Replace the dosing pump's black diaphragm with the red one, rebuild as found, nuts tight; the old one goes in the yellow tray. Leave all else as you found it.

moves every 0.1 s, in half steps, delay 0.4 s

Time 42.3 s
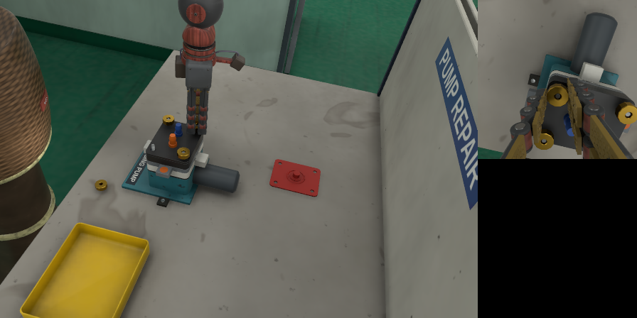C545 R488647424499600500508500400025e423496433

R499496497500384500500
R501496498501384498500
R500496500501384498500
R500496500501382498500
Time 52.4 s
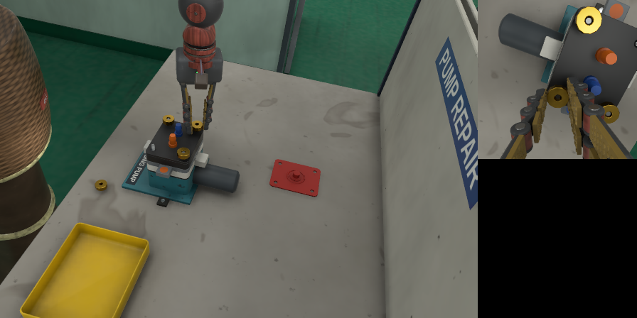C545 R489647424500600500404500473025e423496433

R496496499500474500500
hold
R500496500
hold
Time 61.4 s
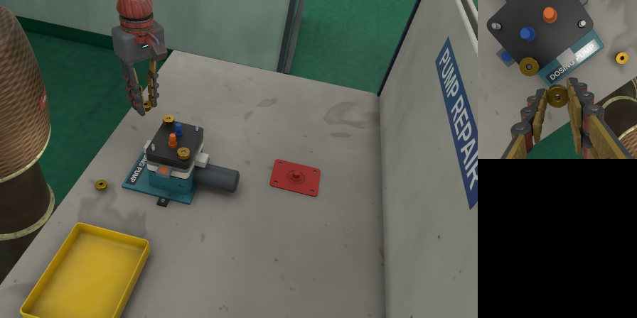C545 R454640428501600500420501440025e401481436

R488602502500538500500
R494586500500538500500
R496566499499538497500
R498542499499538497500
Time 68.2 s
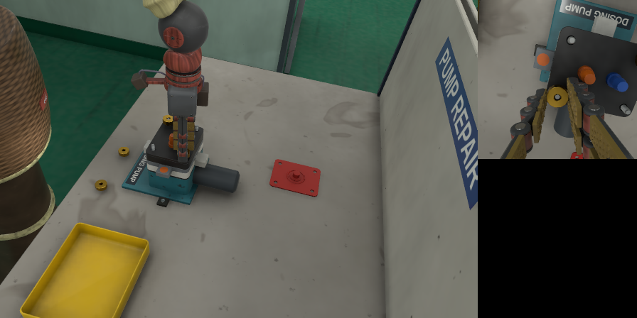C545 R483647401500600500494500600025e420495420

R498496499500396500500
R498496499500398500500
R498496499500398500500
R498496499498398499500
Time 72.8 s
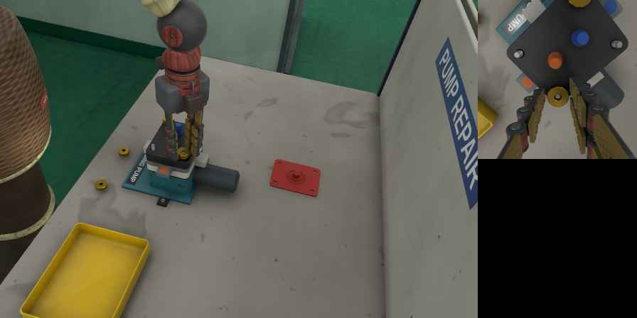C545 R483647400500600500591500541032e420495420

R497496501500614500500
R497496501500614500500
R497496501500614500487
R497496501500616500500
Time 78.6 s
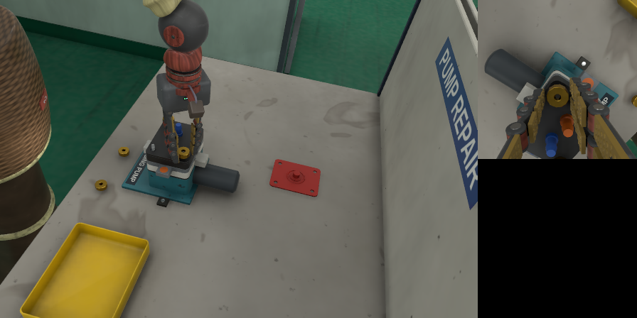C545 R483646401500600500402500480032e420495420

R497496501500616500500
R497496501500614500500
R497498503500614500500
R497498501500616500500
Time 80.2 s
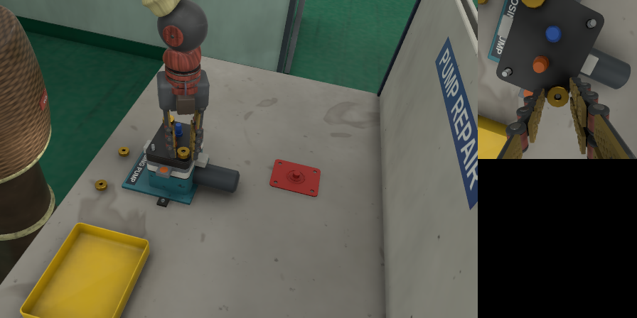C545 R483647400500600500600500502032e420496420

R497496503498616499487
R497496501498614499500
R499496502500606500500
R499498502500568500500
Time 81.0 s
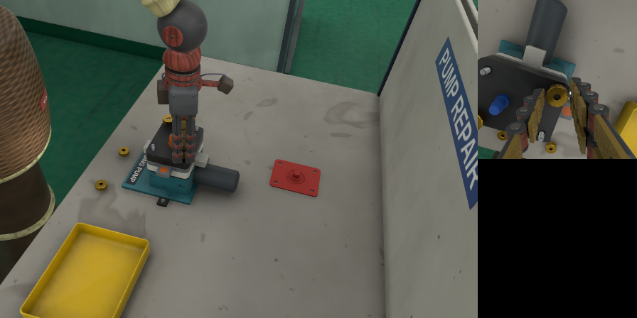C545 R483647401500600500504500400032e420495420

R497496501500498500493
R497496501500498500504
hold
hold
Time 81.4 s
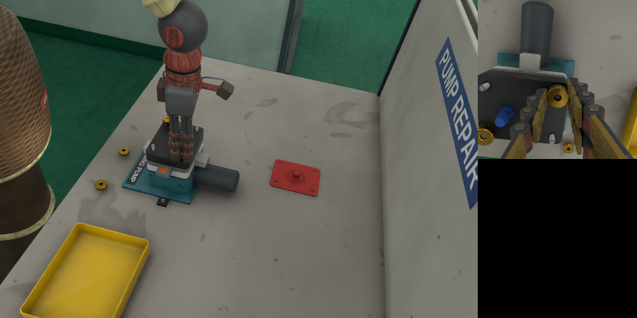C545 R483647401500600500492500400025e420496420

R497496501500454500500
R497496501500408500500
R497496501500386500500
R497496501500386500500
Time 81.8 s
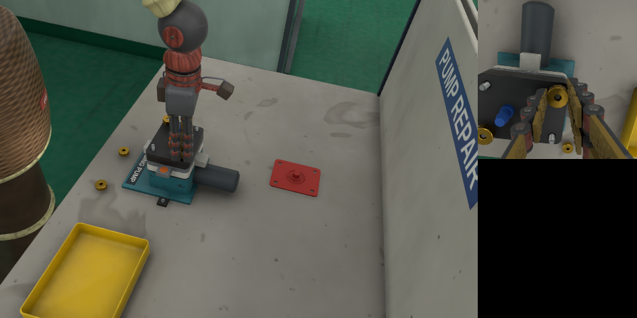C545 R483647401500600500493500400025e420496420

R497496501500386500500
R497496501501384498500
R497496501501384498500
R498496499500386500500
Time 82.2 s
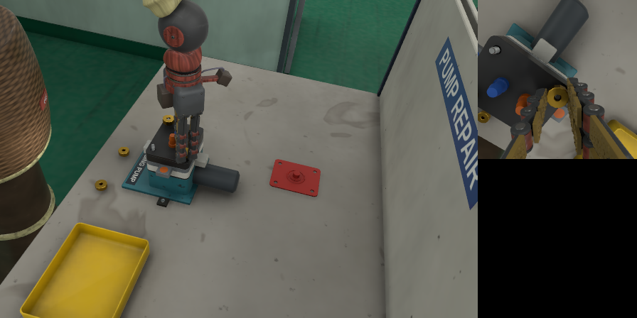C545 R483647401500600500561500421025e420496421

R498496499498386499500
R498496499500384500500
R498496499500384500500
R498496499501384498500
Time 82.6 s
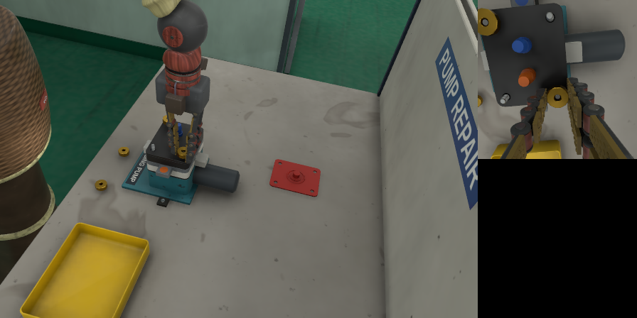C545 R483647401500600500598500482025e420496420

R498496499501384498500
R498496499501386498500
R499496502500386500500
R499496502500384500500
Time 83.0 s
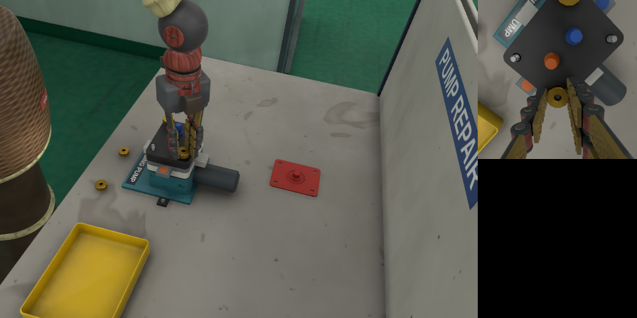C545 R483647401500600500573500569025e420496420

R499496502501384498500
R499496502501386498500
R499496502501386498500
R499496502498384499500
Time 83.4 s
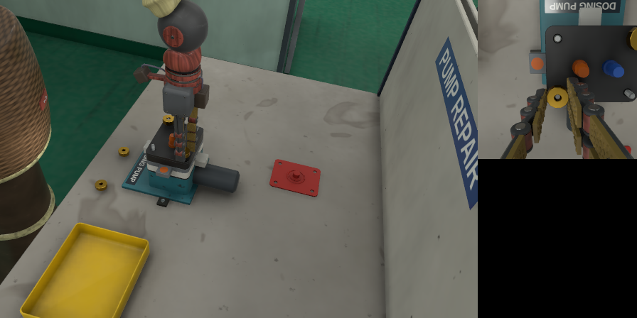C545 R483647400500600500509500600025e420496420

R499496502498384499500
R497496501501384498500
R497496501501384498500
R497496503500386500500
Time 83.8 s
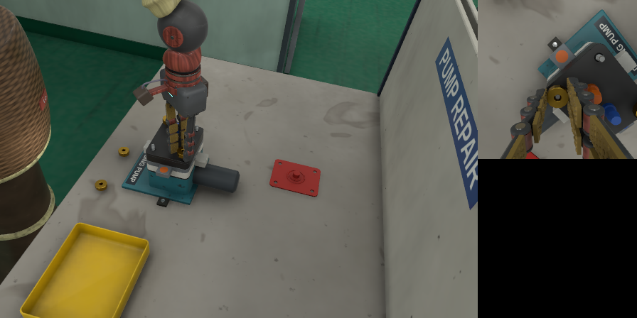C545 R483646400500600500433500574025e420496420

R497496503498386499500
R497496503501384498500
R497496503500384500500
R497496503500392500510
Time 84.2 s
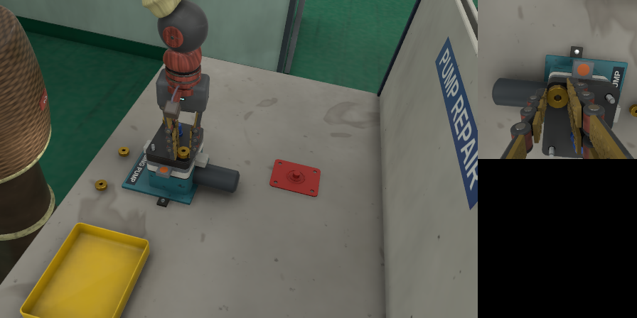C545 R483646400500600500400500499025e419496420

R497496501501432498507
R497496501501474498500
hold
R497496501500500500500
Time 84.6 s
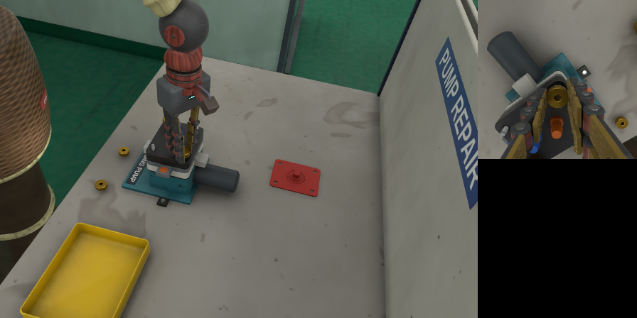C545 R483646401500600500433500426025e420496421

R497496501
hold
hold
hold
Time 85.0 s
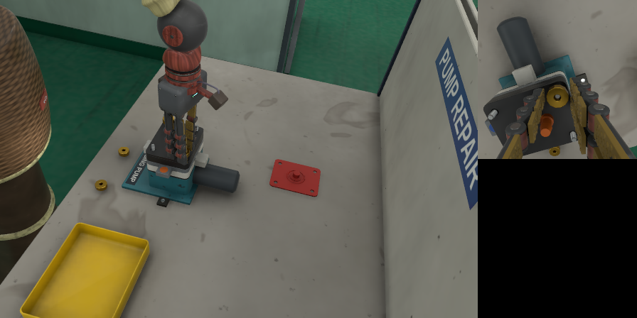C545 R483646401500600500450500414032e419496420

R497496501500546500500
R497496501500590500500
R497496501500612500500
R497496501500614500500
R497498501500614500500
R499498502499612502500
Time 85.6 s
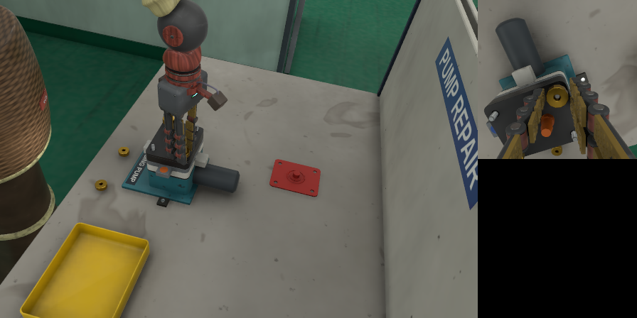C545 R483646400500600500432500426032e419495420

R499498504499612502500
R499496502500614500500
R496496500500614500500
R496496500500614500500
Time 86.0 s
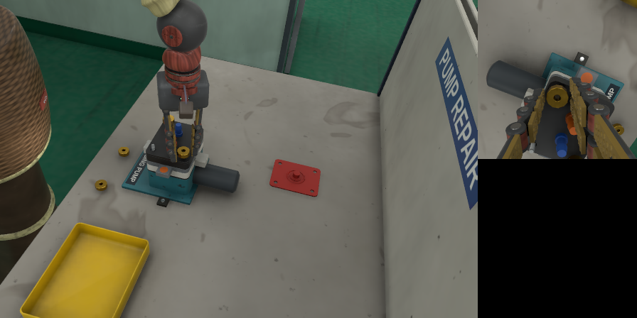C545 R483646400500600500400500499032e419496420

R497496503500614500500
R499496504500614500500
R497496501499612502500
R497498501499612502500
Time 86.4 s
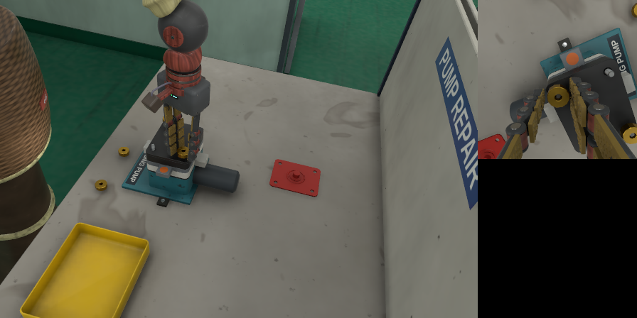C545 R483646400500600500431500572032e419496420

R497498501500614500500
R497496501500614500500
R497496501500614500500
R497496501500614500500
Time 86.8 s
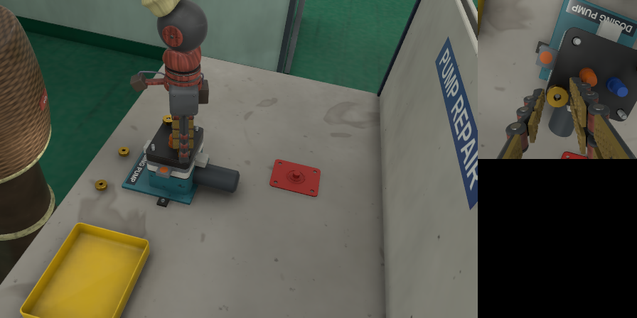C545 R483646400500600500496500600032e419496420

R497498503500612500500
R497496503500612500500
R497496503500614500500
R497496501500614500500
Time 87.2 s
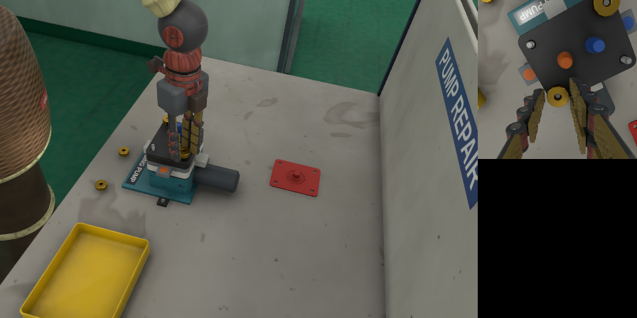C545 R483646400500600500577500563032e419496420

R499496502500614500500
R499496502499614502500
R499496502499612502500
R497498501498612499482
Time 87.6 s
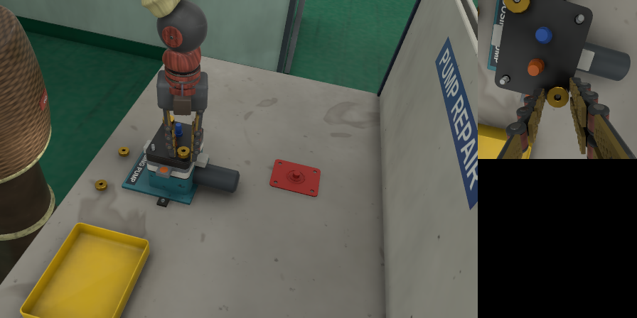C545 R483647401500600500600500497032e419495420

R497498503498614499500
R497496503500606500500
R499496502500568500500
R497496501500526500500
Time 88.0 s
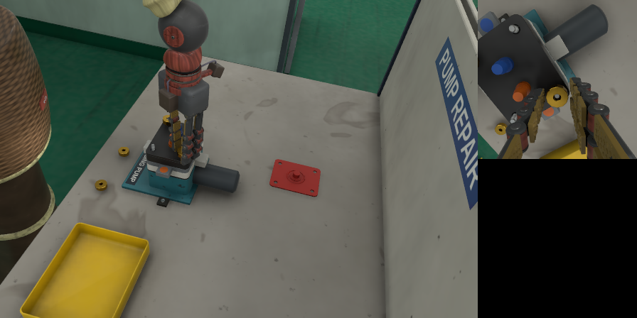C545 R483646400500600500566500425032e420496420

hold
hold
hold
hold
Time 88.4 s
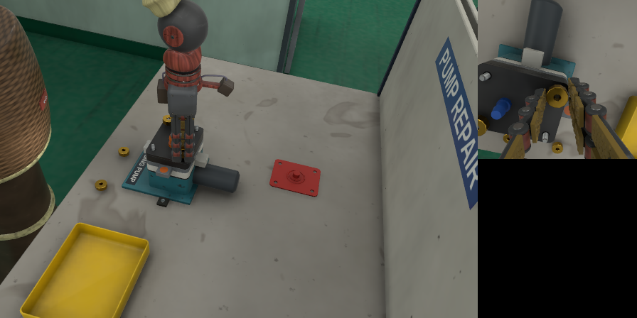C545 R483647401500600500501500400026e420496420

R497496501500454500500
R497496501500410500500
R497496501501388498500
R497496501501386498500
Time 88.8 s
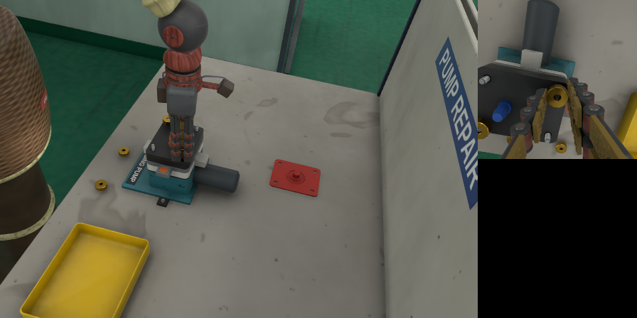C545 R483647401500600500501500400025e420496420

R497496501500386500500
R497496501500388500500
R497496501501388498500
R497496501500386500500
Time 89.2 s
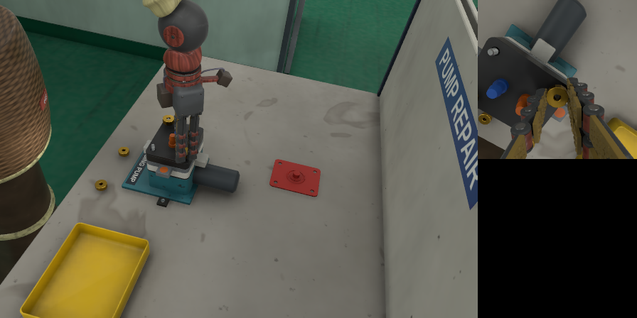C545 R483646401500600500559500419025e419496420

R497496501500386500500
R497496501501386498500
R497496501500386500500
R497496501500386500500
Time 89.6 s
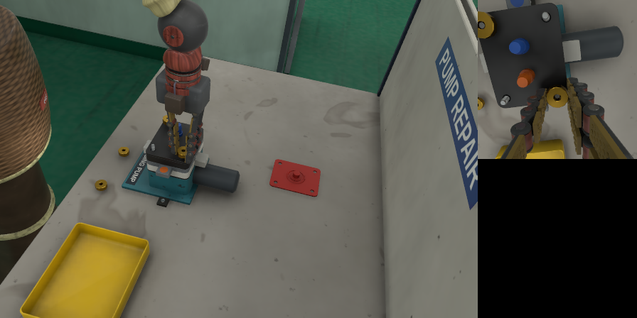C545 R483646401500600500599500487025e419496420

R497496501501386498500
R497496501501386498500
R497496501500386500500
R497496501500388500500
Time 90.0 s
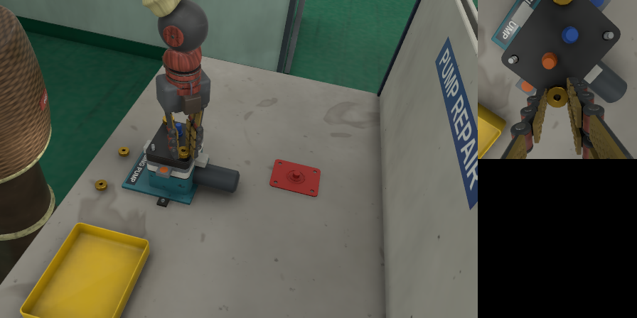C545 R483646401500600500583500556025e419496421

R497494501500388500500
R497494501500386500500
R497494501500386500500
R497494501500386500500
